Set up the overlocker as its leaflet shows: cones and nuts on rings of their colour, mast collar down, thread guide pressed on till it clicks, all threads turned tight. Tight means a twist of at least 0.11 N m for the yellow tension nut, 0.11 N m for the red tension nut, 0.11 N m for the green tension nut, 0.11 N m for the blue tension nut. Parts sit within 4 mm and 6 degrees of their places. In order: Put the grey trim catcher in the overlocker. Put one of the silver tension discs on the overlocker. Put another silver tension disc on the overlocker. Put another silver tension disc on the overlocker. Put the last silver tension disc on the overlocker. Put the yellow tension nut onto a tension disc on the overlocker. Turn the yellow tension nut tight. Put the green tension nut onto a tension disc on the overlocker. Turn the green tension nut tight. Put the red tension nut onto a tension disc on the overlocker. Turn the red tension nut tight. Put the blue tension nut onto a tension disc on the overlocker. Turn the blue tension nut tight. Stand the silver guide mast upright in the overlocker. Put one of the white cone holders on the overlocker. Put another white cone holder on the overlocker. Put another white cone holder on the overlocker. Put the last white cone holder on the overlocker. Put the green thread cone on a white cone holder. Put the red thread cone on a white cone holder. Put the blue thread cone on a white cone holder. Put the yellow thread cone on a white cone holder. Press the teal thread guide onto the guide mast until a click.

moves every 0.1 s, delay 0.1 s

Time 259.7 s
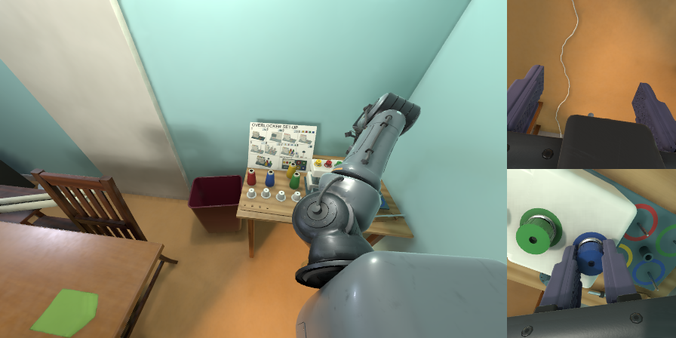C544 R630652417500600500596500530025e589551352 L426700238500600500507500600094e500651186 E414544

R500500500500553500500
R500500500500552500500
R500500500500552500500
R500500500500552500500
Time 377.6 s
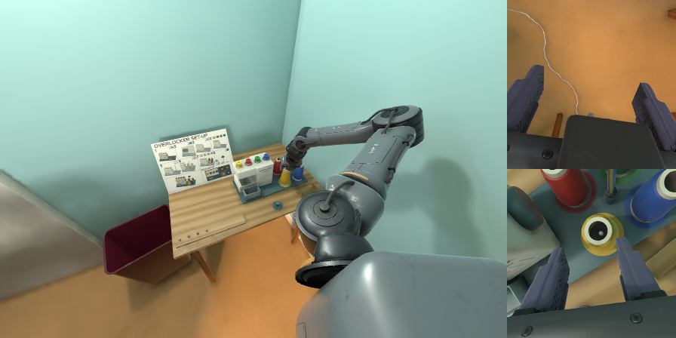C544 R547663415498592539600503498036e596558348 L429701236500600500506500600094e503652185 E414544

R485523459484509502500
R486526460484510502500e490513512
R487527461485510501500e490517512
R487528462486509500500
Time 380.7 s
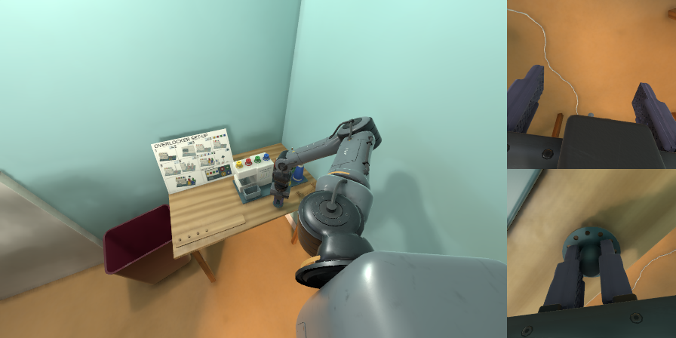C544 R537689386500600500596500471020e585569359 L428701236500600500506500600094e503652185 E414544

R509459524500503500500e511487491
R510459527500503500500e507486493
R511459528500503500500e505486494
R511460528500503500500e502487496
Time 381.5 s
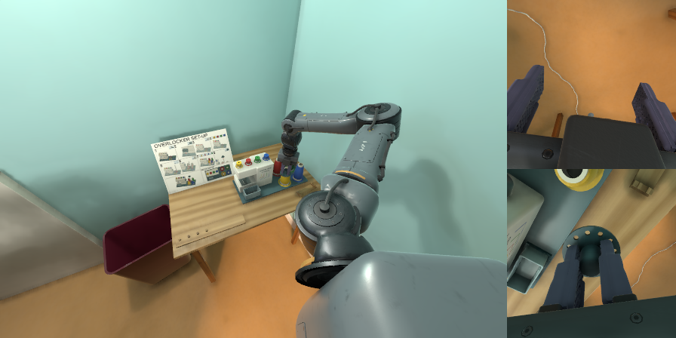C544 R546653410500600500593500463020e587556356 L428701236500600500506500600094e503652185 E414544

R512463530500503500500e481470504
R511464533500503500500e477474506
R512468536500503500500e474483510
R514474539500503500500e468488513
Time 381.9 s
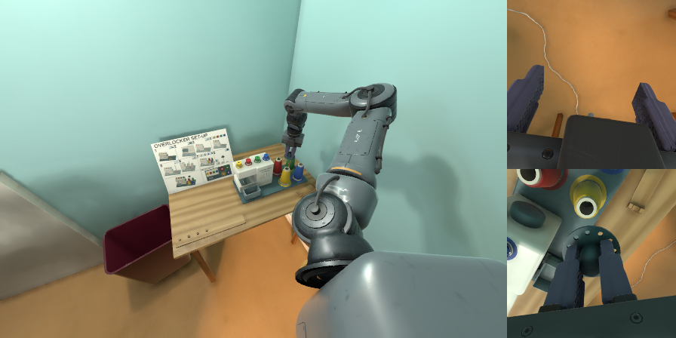C544 R551637425500600499591500458020e577546359 L428701236500600500506500600094e503652185 E414544

R515487541e463498517
R514500539501502499500
R510510526
R505515512
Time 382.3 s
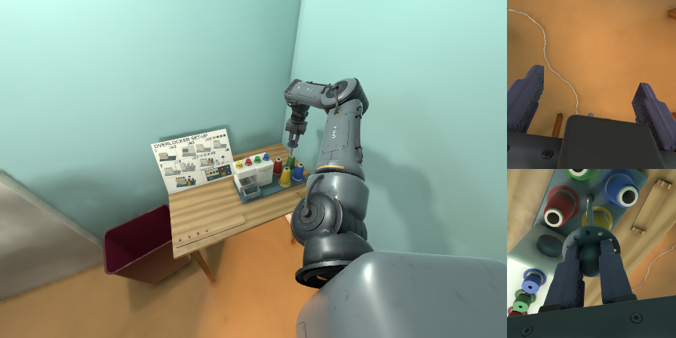C544 R556635440500600499590500456020e563549366 L428701236500600500506500600094e503652185 E414544

R502511504
hold
hold
hold
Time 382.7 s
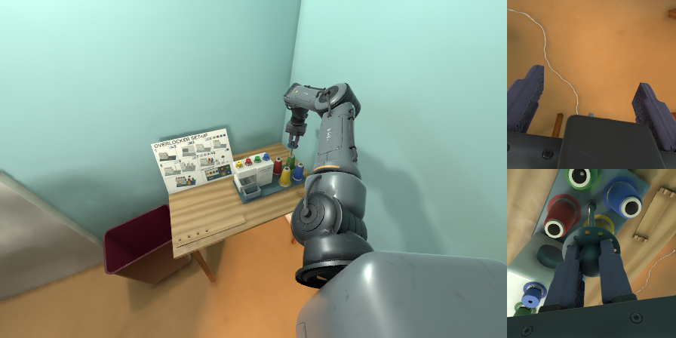C544 R557638441500600500590500456020e562550367 L428701236500600500506500600094e503652185 E414544

R500502499
R500505499
R500506500
R500506500
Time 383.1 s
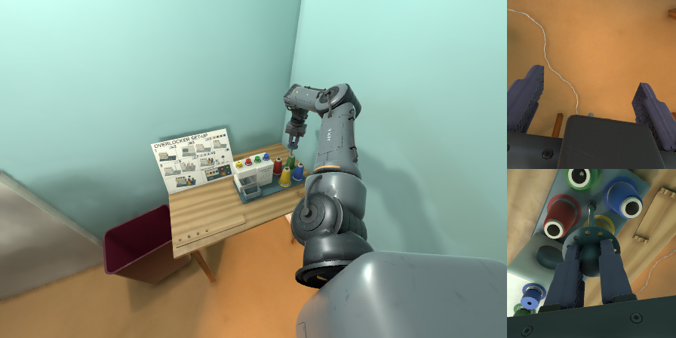C544 R557640441500600500590500456020e562551367 L429701236500600500506500600094e503652185 E414544

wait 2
R500500500
hold
R500501500
R500503500
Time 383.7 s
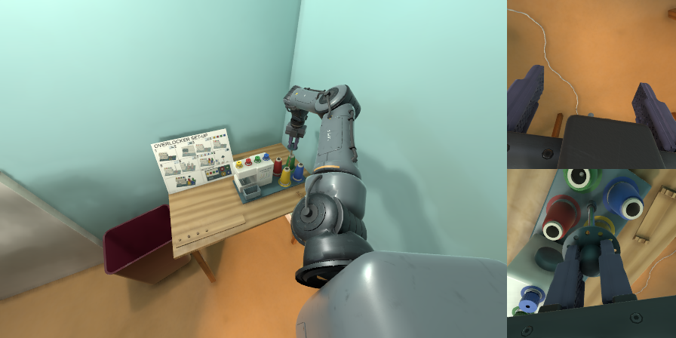C544 R557641441500600500590500456020e562552367 L429701236500600500506500600094e503652185 E414544

R500506500
R500507500
R500506500
R500504500
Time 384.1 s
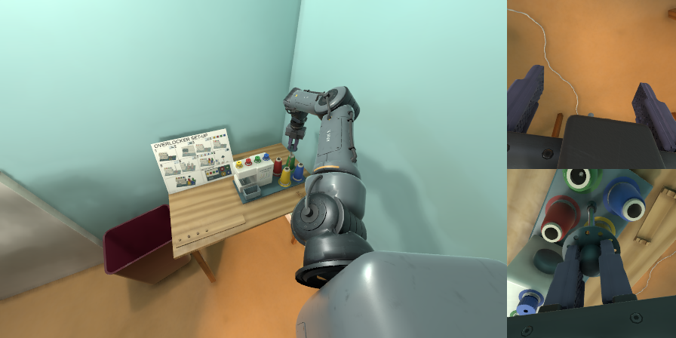C544 R557643441500600500590500456020e563553367 L429701236500600500506500600094e503652185 E414544

hold
hold
hold
R500505498
R499509497
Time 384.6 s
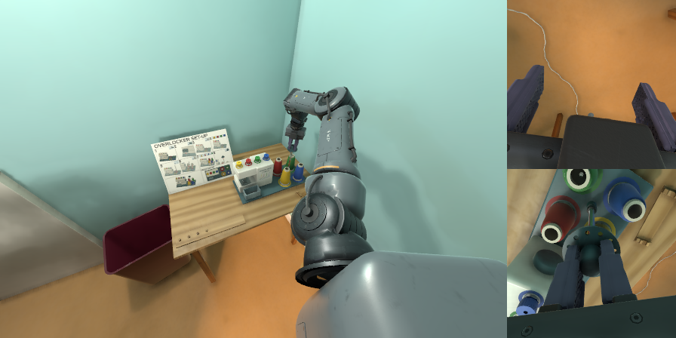C544 R557643441500600500590500456020e563553367 L428701236500600500506500600094e503652185 E414544

R499513495
R498516493
R498516493499500500500
hold
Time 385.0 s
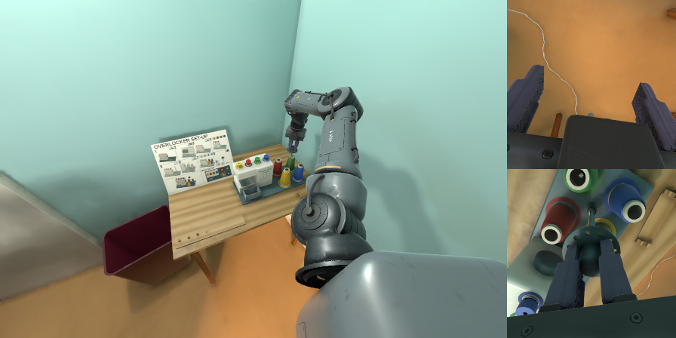C544 R557644440500600501589501455020e565553366 L429701236500600500506500600094e503652185 E414544

hold
R498510495
R498505497
R499500499
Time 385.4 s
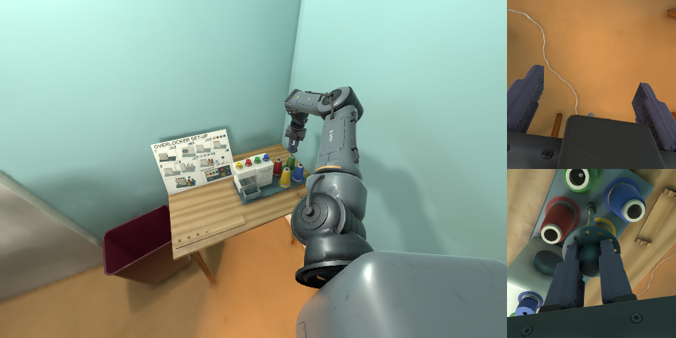C544 R557644440500600501589500455020e564553366 L429701235500600500506500600094e503652185 E414544

R499495501
hold
R500497501
hold
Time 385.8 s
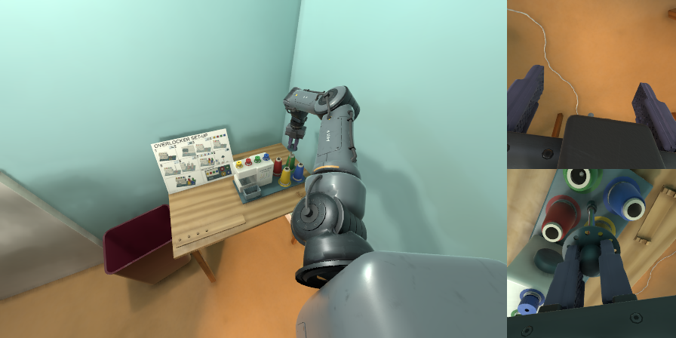C544 R557642441500600500590500455020e562552367 L428701236500600500506500600094e503652185 E414544

hold
hold
R500502500
R500505500500500500514
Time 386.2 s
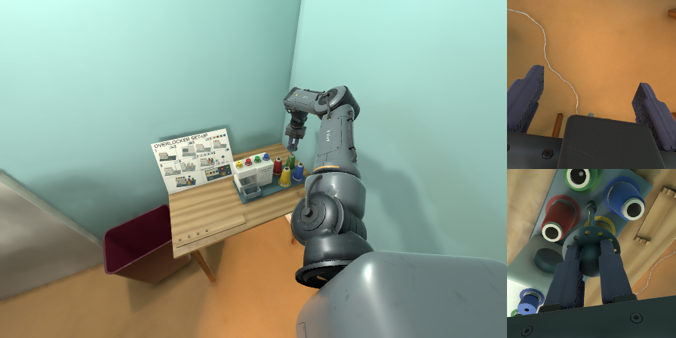C544 R557643441500600500589500455020e562553367 L428701236500600500506500600094e503652185 E414544

R500505500
hold
hold
hold
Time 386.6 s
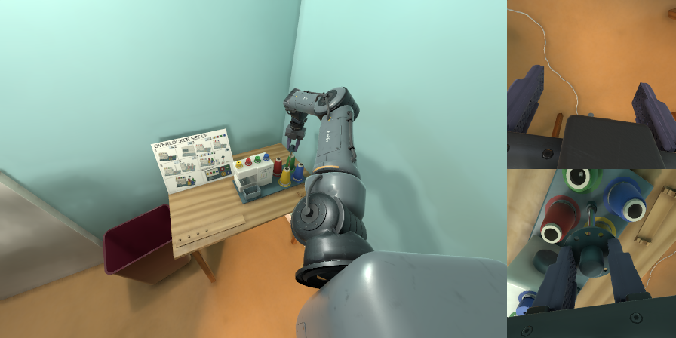C544 R557644441500600500590500455034e562553367 L429701236500600500506500600094e503652185 E414544

hold
R500488500
R498476498
R487473489
R475478477
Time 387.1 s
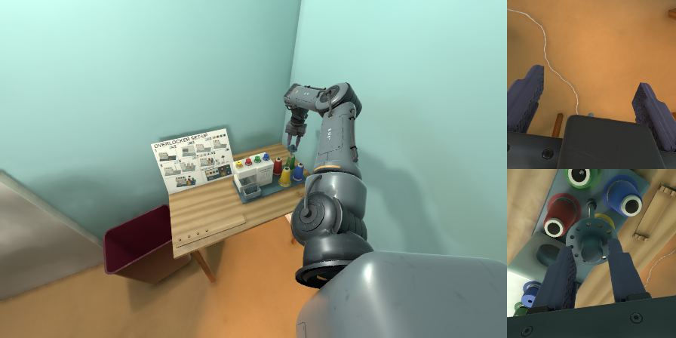C544 R555636439500600500590500455034e564548365 L429701236500600500506500600094e503652185 E414544

R467486469
R463493466e516485487
R461496465e511488490
R462497465
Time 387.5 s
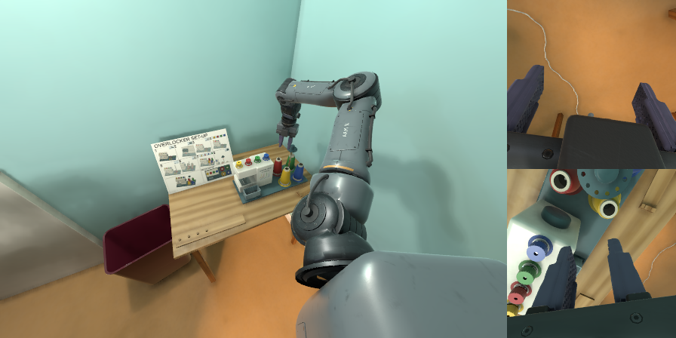C544 R539631424500600500590500455034e571541360 L428701236500600500506500600094e503652185 E414544

R463498466
R466498468e500491495
R474498475e496489496
R482499483
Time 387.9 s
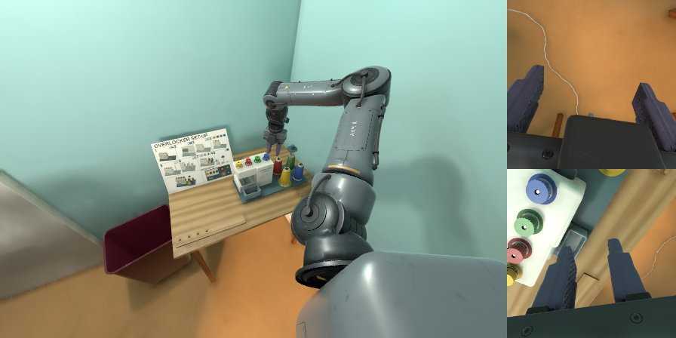C544 R525630411500600500590500455034e572537358 L428701236500600500506500600094e503652185 E414544

R490500492
hold
hold
hold
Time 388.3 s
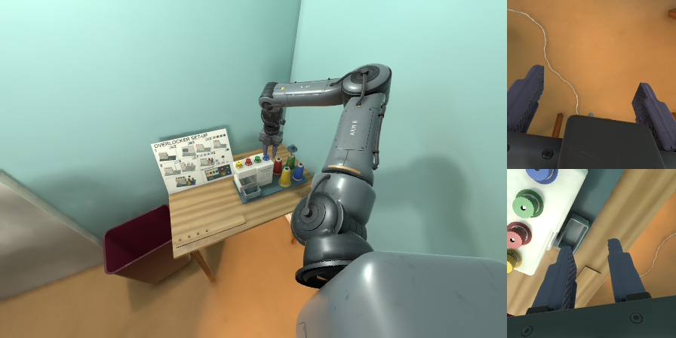C544 R522630409500600500589500455034e571537358 L429701236500600500506500600094e503652185 E414544

hold
hold
hold
hold
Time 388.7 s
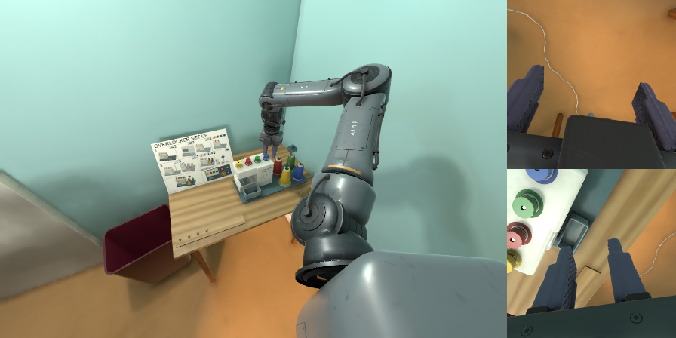C544 R522630409500600500590500455034e571537358 L429701236500600500506500600094e503652185 E414544

hold
hold
